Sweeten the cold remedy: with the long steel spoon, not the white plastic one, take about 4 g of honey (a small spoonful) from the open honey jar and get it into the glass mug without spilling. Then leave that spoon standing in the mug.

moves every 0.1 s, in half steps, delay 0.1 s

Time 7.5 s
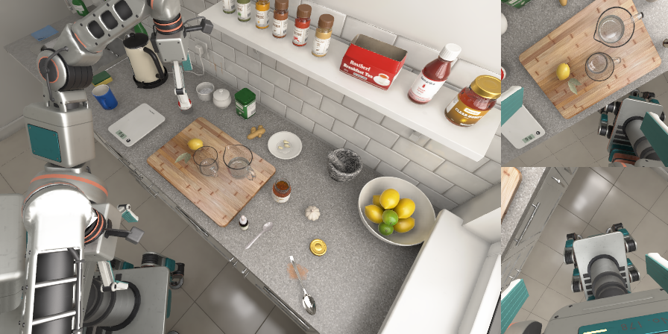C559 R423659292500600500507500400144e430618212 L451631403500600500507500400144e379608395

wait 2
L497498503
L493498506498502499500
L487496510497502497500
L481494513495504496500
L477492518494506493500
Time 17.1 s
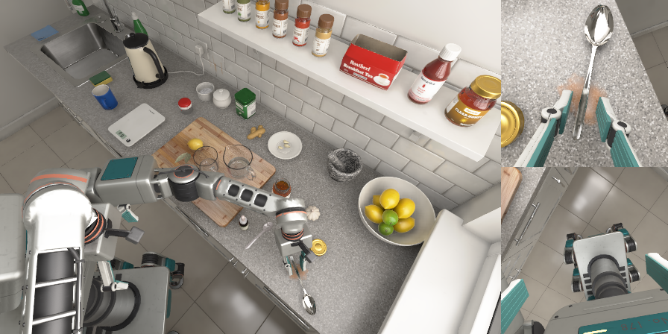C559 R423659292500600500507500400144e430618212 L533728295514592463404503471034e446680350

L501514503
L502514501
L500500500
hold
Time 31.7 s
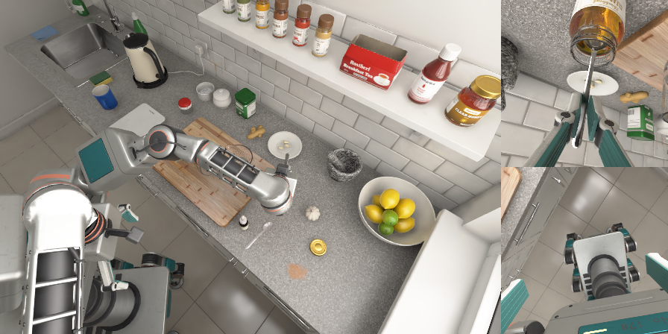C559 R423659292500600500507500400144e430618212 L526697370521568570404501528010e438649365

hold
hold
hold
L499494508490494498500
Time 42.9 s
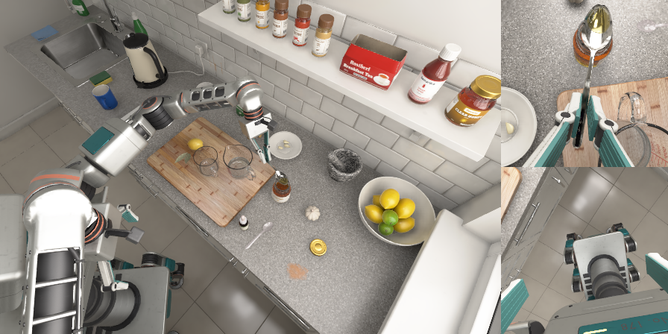C559 R423659292500600500507500400144e430618212 L510702387522592468414503449009e415668414

hold
hold
hold
hold
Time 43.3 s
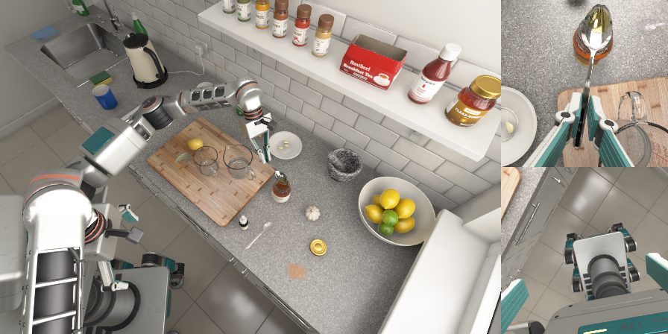C559 R423659292500600500507500400144e430618212 L510702387522592468414503449009e415668414

hold
hold
hold
hold
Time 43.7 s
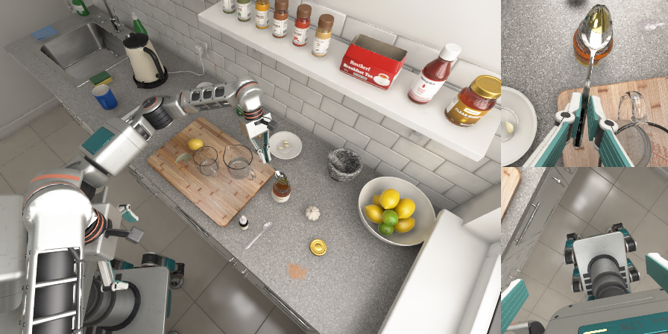C559 R423659292500600500507500400144e430618212 L510702387522592468414503449009e415668414

hold
hold
hold
L481478503
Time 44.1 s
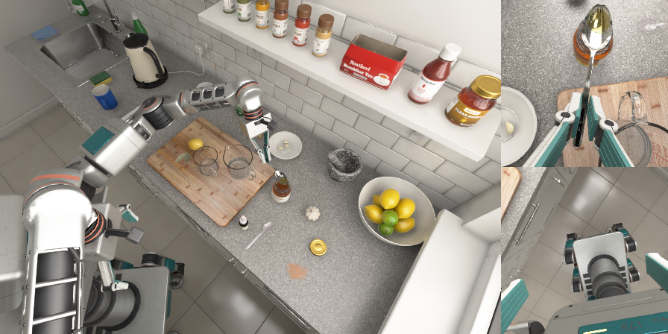C559 R423659292500600500507500400144e430618212 L510702387522592468414503449009e415668414

L461458509
L435444517
L418448523
L406464530
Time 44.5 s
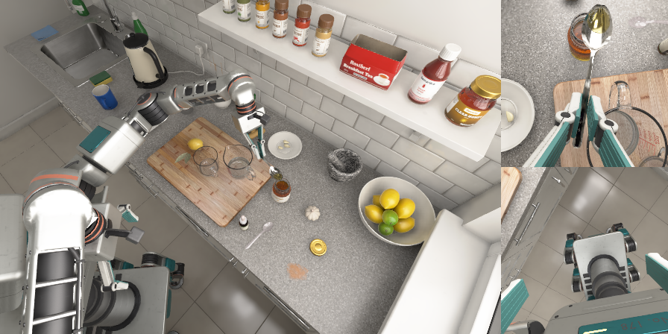C559 R423659292500600500507500400144e430618212 L502695389523592469414504449009e411666417

L399478536
L393488540
L390492541
L389496543
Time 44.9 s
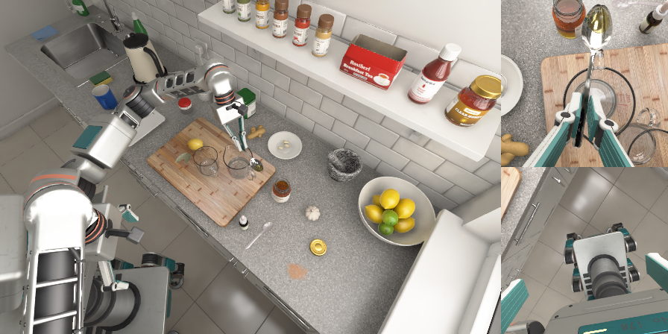C559 R423659292500600500507500400144e430618212 L485691395523592468414504449009e397667426

L389498543
L389502543
L389502543
L390504541
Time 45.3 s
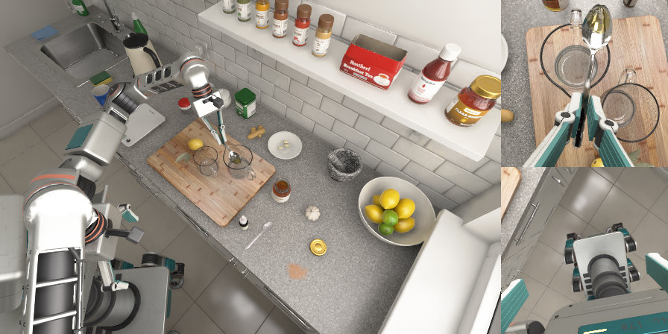C559 R423659292500600500507500400144e430618212 L466691403523592468414504449009e380671434

L390504541
L396504542503500503500
L403500540506500507500
L420496537515500511500
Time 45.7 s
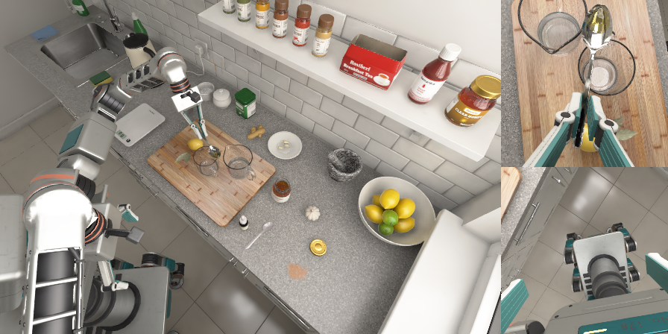C559 R423659292500600500507500400144e430618212 L448692410523592469414504449009e363675437

L441490531520500513500
L462490522520500513500
L476490515517500512500
L487494510
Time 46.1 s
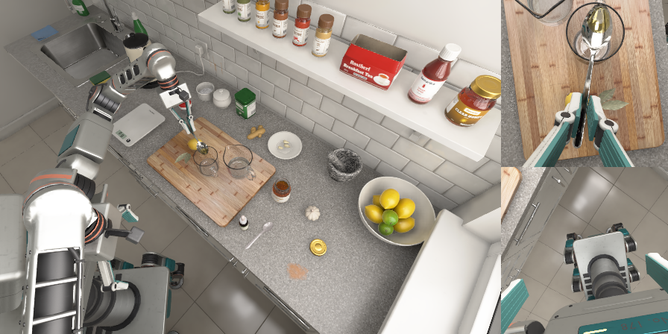C559 R423659292500600500507500400144e430618212 L438690415517596479414504449009e358676438

hold
hold
hold
hold
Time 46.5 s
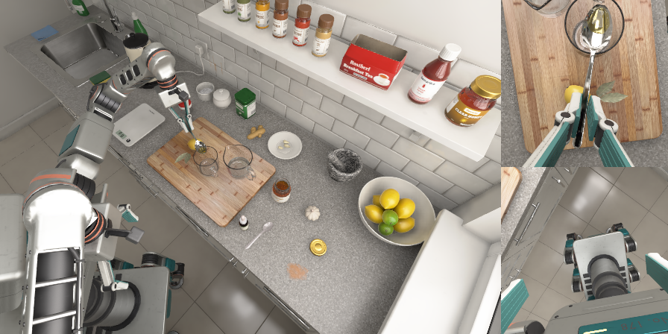C559 R423659292500600500507500400144e430618212 L437690416514597482414503449009e359675438

hold
hold
hold
hold
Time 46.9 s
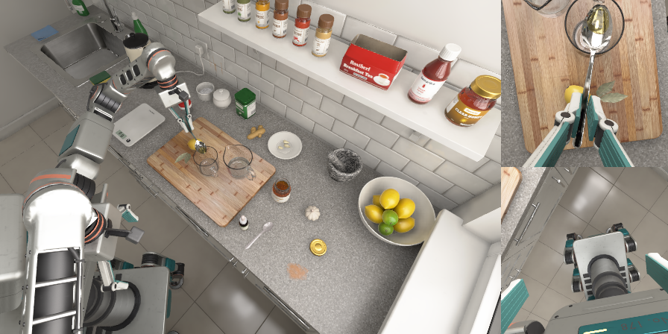C559 R423659292500600500507500400144e430618212 L437690416514597482414503449009e359675438

L501492498508500506500
L502486496517500510500e533474495
Re500498500 L505482493523502512500e538460493
L506482492523502512500e531452490
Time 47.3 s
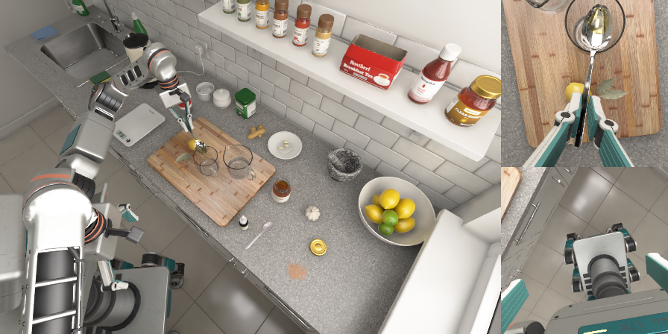C559 R423659293500600500507500400144e430618212 L437688415511599488414503450009e362674437

L505482493521500512500e523446488
L505482493521500512500e519440487
L507480490526500516500e524424480
L509474484533500519500e531404470
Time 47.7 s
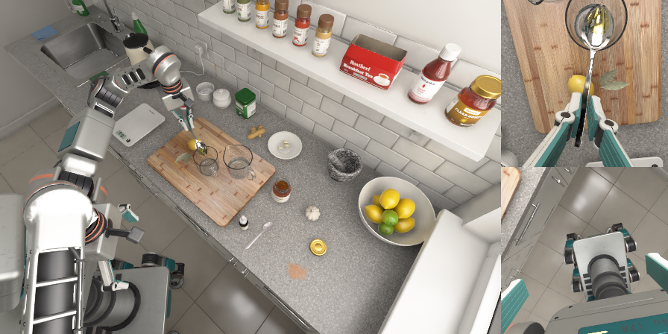C559 R423659292500600500507500400144e430618212 L438685414504600501413503451009e366665436

L511472481539498521500e538388458
L512472477540498522500e541384448
L513474475540500524500e547386438
L518476473540500524500e552388427
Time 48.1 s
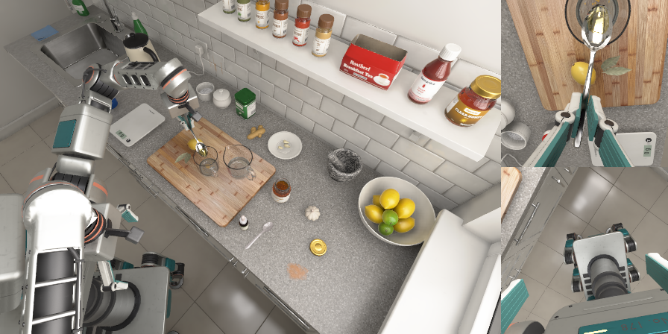C559 R423659292500600500507500400144e430618212 L440681411490597523413503451009e372647429

L520480470540500522500e556394418
L522482466540500522500
L520486465539500521500
L522490466535500520500
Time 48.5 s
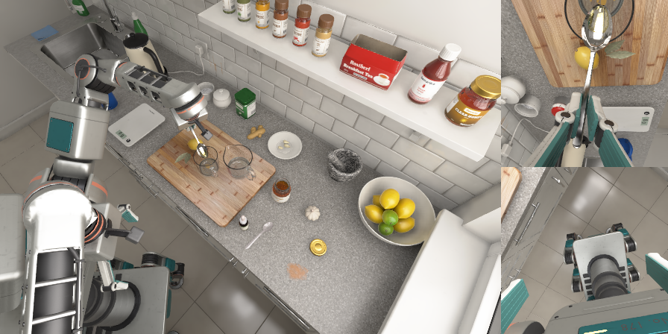C559 R423659292500600500507500400144e430618212 L443677405477586546413502452009e382629416

L517504471528500517500e555456426
L515518476521500512500
L510534483512500508500
L508544488
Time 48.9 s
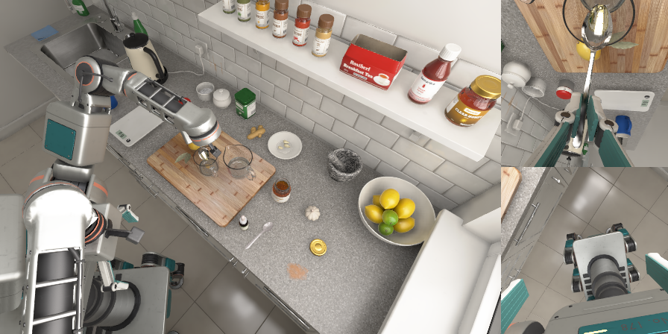C559 R423659292500600500507500400144e430618212 L446678400469574559412502452009e392620402

L506548492502502501500
L503548493
L503548493
L503546493500500500500
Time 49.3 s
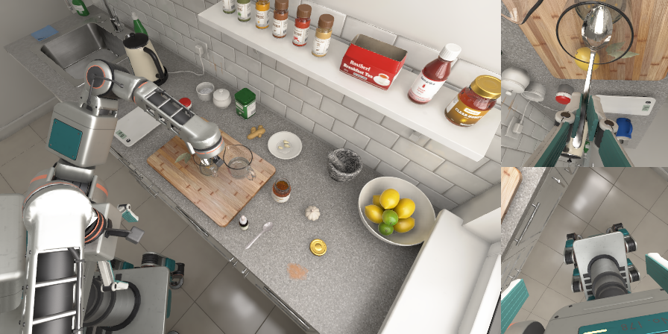C559 R423659292500600500507500400144e430618212 L447686399469573561412502452009e397624403

L504542495e520520504
L502536495e514514502
L502528495498500499500
L502524495496500498500
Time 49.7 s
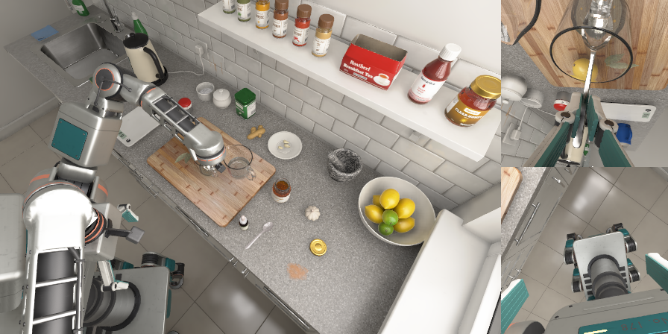C559 R423659292500600500507500400144e430618212 L448694398468573561412502452009e400627404

L503516497
hold
hold
hold
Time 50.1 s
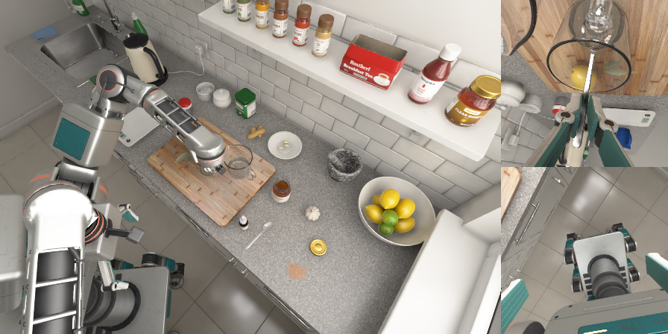C559 R423659292500600500507500400144e430618212 L448696397469574560412501452009e401630405

hold
hold
L500500500500500500522
hold
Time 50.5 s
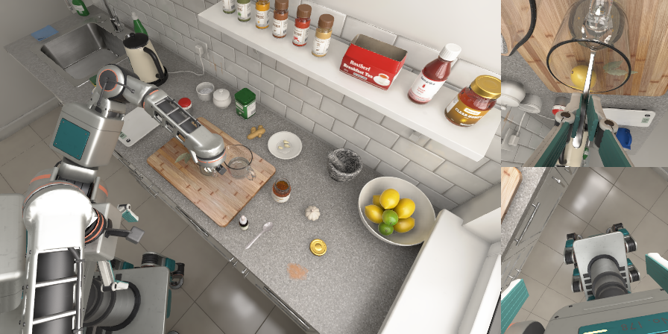C559 R423659292500600500507500400144e430618212 L448696397469574560412501452009e401630405

hold
hold
L501498498
L506480487
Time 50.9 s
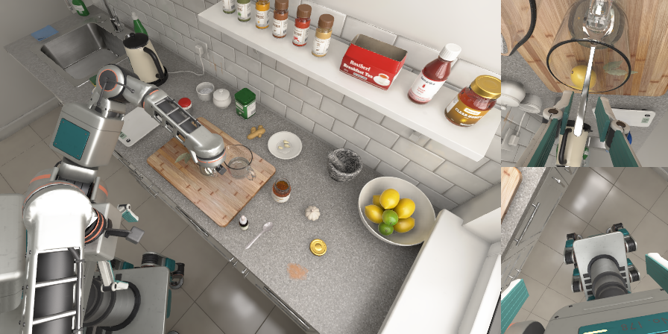C559 R423659292500600500507500400144e430618212 L448696397469574560412502452032e401630406

L511458474
L513436460502500501503
L508422453502500501509
L495416452
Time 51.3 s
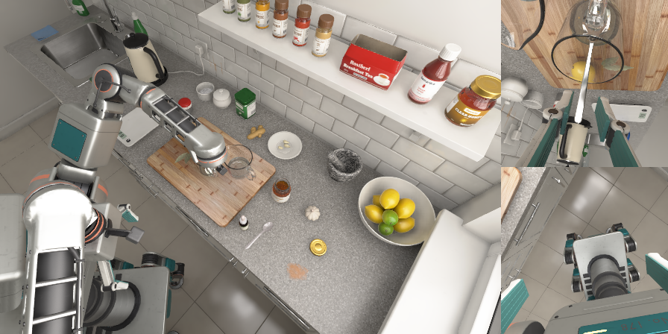C559 R423659292500600500507500400144e430618212 L450689393469574560412502452034e402626401

L483418455
L479432464
L482450472
L489472484
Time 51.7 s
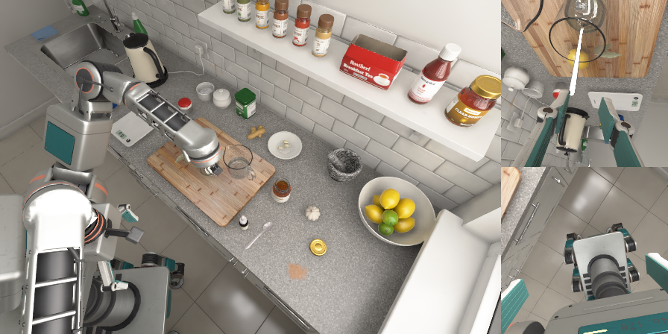C559 R423659292500600500507500400144e430618212 L447675385469574560412502453041e398616392

L496488494500498500503
hold
hold
hold
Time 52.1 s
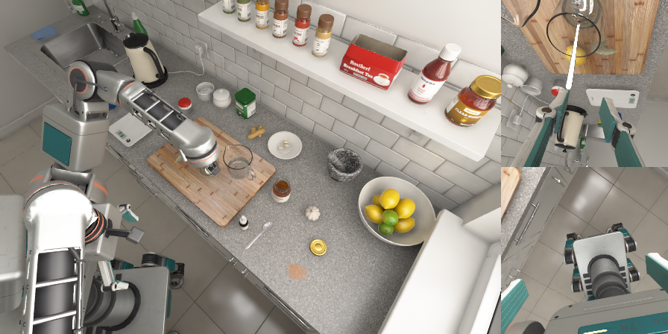C559 R423659292500600500507500400144e430618212 L447673384469574560412502452044e397613390

hold
hold
L500500500
hold
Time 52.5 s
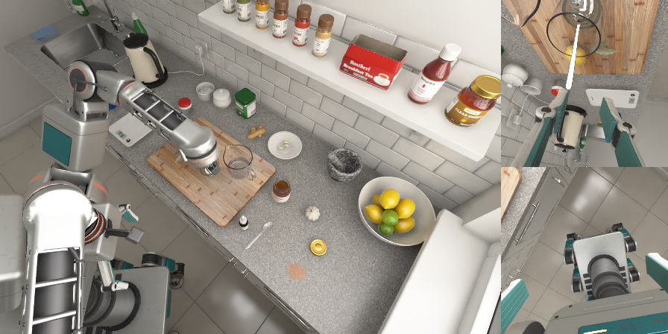C559 R423659292500600500507500400144e430618212 L447673384469574560412502452044e397613390

hold
hold
hold
hold
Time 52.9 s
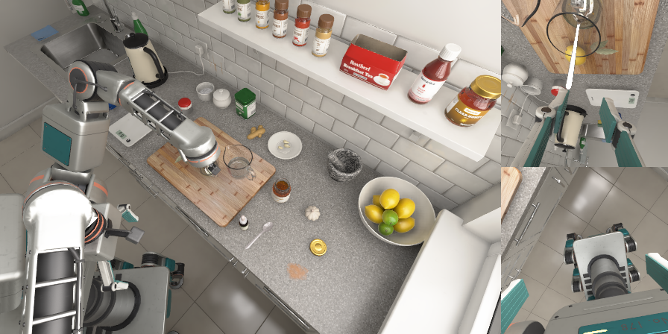C559 R423659292500600500507500400144e430618212 L447673384469574560412502452044e397613390

hold
hold
hold
hold
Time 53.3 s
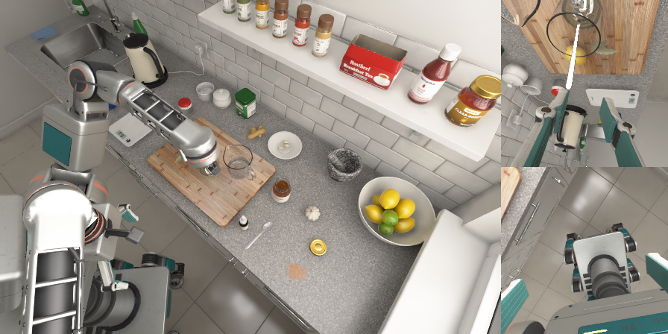C559 R423659292500600500507500400144e430618212 L447673384469574560412502452044e397613390

hold
hold
hold
hold
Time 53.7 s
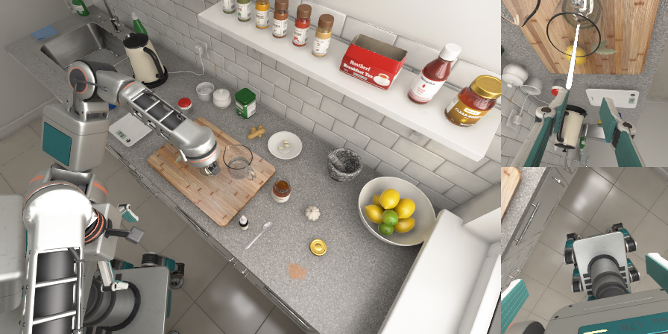C559 R423659292500600500507500400144e430618212 L447673384469574560412502452044e397613390

hold
hold
hold
hold
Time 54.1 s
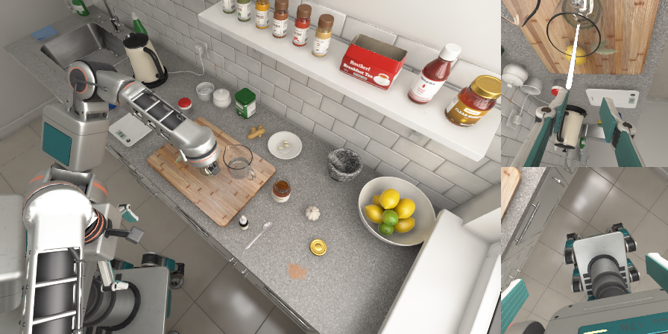C559 R423659292500600500507500400144e430618212 L447673384469574560412502452044e397613390

done
